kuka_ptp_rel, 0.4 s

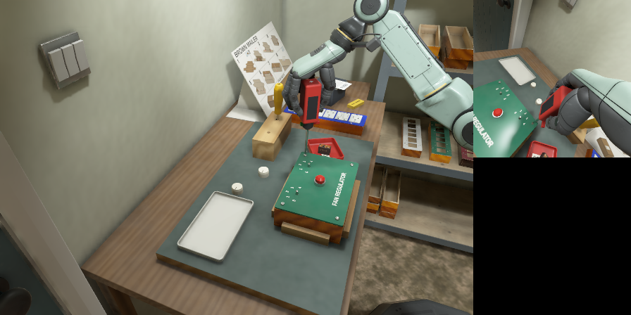R joints -42 15 117 26 -102 -24, 379 410 244, -8 1 -100, 18 98 0, 34, tips 10 28 147, 30 78 149, 10 83 149, -13 51 68. Torso joints 742. Base. Camera -342 648 649, 80 -5 -60, -10 -99 -6

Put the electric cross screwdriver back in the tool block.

PTP_REL {A1 0.35, A2 0.41, A3 -0.54, A4 1.17, A5 -0.64, A6 -1.65}
GRIP(19.1)
